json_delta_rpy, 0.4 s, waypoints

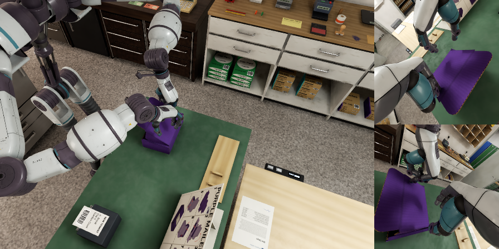R 623 -94 1005, 4 -5 -100, 51 86 -2, 59, tips 21 18 153, 30 98 155, 6 98 154. L 550 48 978, -24 11 -96, -90 36 27, 0, tips 29 -54 100, 26 -59 154, 8 -54 93. Base. Camera 903 -651 1879, -19 56 -81, 94 35 3

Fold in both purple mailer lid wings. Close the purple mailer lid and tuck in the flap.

{"right": {"position": {"x": 13.5, "y": 29.8, "z": -18.3}, "rotation": {"roll": -15.2, "pitch": 10.6, "yaw": -18.5}, "thumb": {"thumb_x": -0.2, "thumb_y": -0.2, "thumb_z": 0.0}, "index": {"index_x": 0.0, "index_y": 0.1, "index_z": 0.0}, "middle": {"middle_x": 0.0, "middle_y": 0.1, "middle_z": 0.0}}, "left": {"position": {"x": -0.2, "y": -0.1, "z": 0.1}, "rotation": {"roll": 1.8, "pitch": -0.4, "yaw": -2.9}, "thumb": {"thumb_x": 0.0, "thumb_y": -0.5, "thumb_z": 0.0}, "index": {"index_x": 0.0, "index_y": -0.5, "index_z": 0.4}, "middle": {"middle_x": 0.7, "middle_y": 0.1, "middle_z": -0.1}}, "base": {"forward": 0.2, "left": -0.1, "turn_left": 0.0}}
